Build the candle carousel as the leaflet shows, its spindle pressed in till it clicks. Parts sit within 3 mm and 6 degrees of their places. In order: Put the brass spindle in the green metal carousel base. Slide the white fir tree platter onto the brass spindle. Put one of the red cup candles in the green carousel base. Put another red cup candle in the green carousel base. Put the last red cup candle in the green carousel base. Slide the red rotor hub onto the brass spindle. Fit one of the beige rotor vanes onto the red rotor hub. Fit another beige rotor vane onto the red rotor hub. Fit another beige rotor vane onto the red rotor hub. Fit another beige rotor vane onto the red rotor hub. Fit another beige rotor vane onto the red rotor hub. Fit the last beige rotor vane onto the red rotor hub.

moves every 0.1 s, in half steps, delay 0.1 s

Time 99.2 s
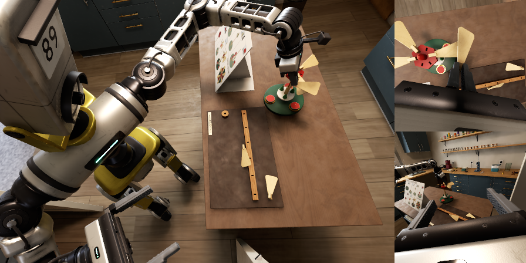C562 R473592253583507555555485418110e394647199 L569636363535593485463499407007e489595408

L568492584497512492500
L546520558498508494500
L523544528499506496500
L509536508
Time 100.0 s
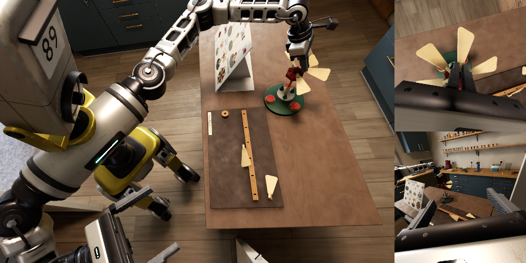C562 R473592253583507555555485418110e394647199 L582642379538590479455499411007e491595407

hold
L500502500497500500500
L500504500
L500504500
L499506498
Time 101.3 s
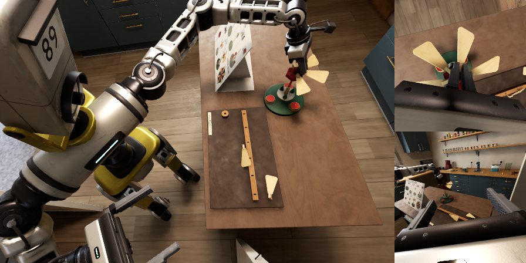C562 R473592253583507555555485418110e394647199 L582645379538590478455498411007e491595407

L500502500500500500500
hold
hold
L502502499500500500510
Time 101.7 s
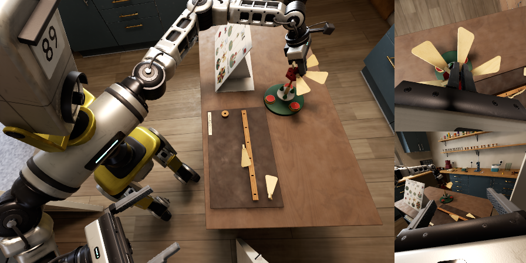C562 R473592253583507555555485418110e394647199 L582646379538590478455498411007e490595407

L502502499500500500504
L500494500
L497480502
L494466505500500500540e494506505
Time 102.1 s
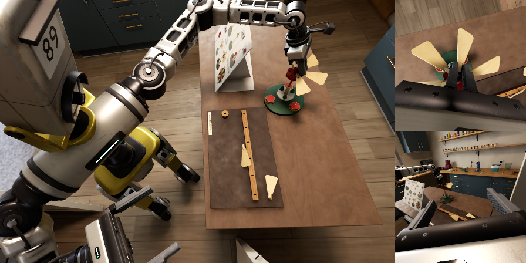C562 R473592253583507555555486418110e394647199 L582645379538590478455498411011e490595407

L492458506500500500540
L492464503500500500539
L495484504
hold
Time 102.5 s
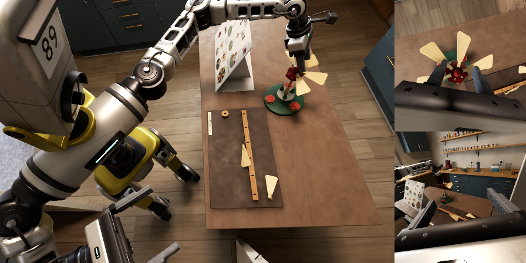C562 R473592253583507555555485418110e394647199 L580637380538590479455498411055e489596408

hold
hold
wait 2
L493486480504508499500
L483478458512518499500
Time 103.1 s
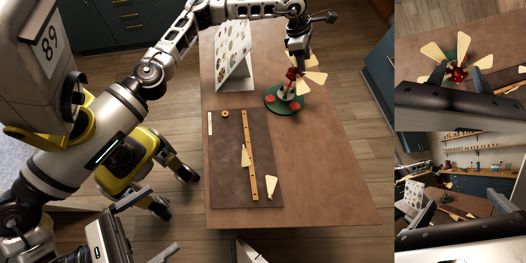C562 R473592253583507555555485418110e394647199 L580637380538590479455498411055e489596408

L470494430520526500500
L461516407524534499503
L456528398524536499500
L456532398523536498500
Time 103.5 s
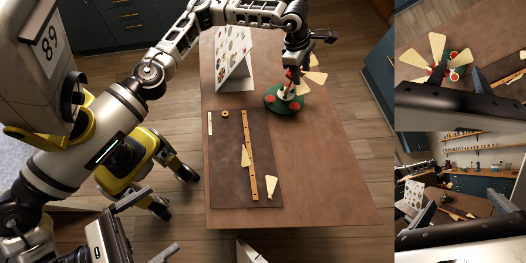C562 R473592253583507555555485418110e394647199 L573637363535593485436512424058e491595407

L459534398519538496500
L460536400514538495500
L460542400510538493500
L462546399504538492500
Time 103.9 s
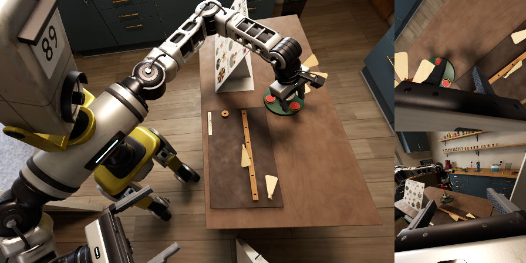C562 R473592253583507555555485418110e394647199 L563645340535593488418524448058e497597403

L462552399497540490500
L463554400492540486500
L464558402486540485500
L464560402482542486500
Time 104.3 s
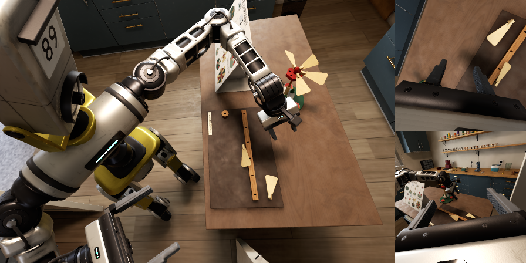C562 R473592253583507555555485418110e394647199 L555657318538589474409531474058e503601398

L464562405479542486500
L464562405475542484500
L464562405474542485500e521532472
L465562409476542485500
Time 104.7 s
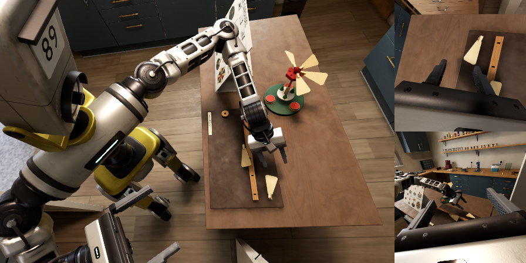C562 R473592253583507555555485418110e394647199 L546671296535578449408540498058e508608392

L470552423479536486500
L474542442483526490500
L487522470491514494500
L498506491
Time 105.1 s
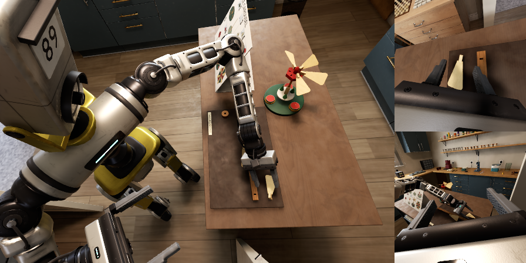C562 R473592253583507555555485418110e394647199 L540681280527567431413548513058e512617385

hold
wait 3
L504500502
hold
hold
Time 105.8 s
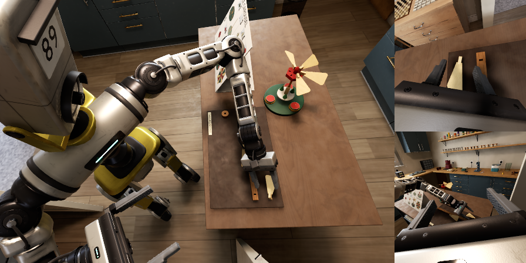C562 R473592253583507555555485418110e394647199 L540681280527567430414549514058e512617384

hold
L502510483500500500466
L507520465500500500461
L508522464
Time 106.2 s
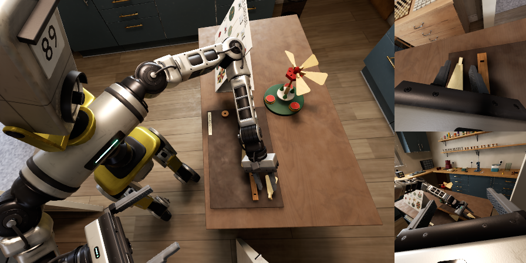C562 R473592254583507555555485418110e394647199 L541683278527567430414549514025e513618383

L507520472
L504512485
L502506493
hold
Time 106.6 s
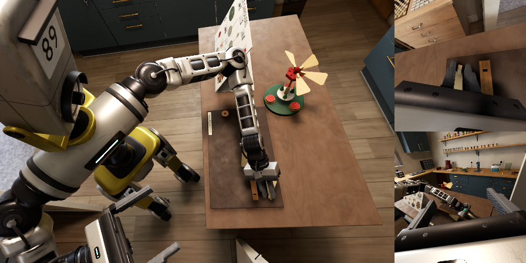C562 R473592253583507555555485418110e394647199 L542686273527567430414549514019e515623377

hold
L501498502500498500481
hold
L500500500
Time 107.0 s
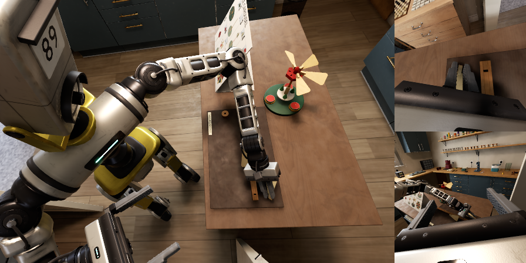C562 R473592253583507555555485418110e394647199 L542686273527567431414549513007e515623377

hold
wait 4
L497500500
hold
hold
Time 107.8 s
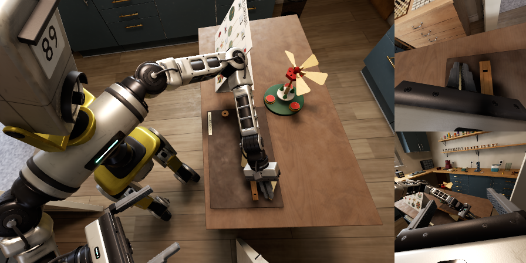C562 R473592253583507555555485418110e394647199 L542687273527567431414549513007e514623377

hold
L503478510501498502500
L509456526505490504500
L516446555512478509500
L523446585520466513500
